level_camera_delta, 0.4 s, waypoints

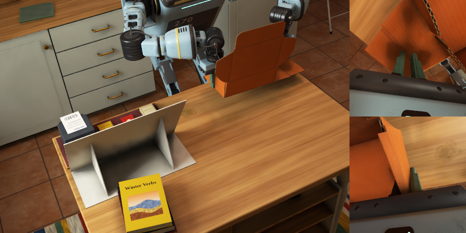R 75 1061 1462, -1 100 0, -90 -1 -44, 12. L 351 1059 1599, 1 100 -1, -88 1 47, 15. Base. Camera 1163, -5 64 77, 100 9 0

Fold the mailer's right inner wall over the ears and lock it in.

R500500500500500499495 L527497515500468501496 B500500500
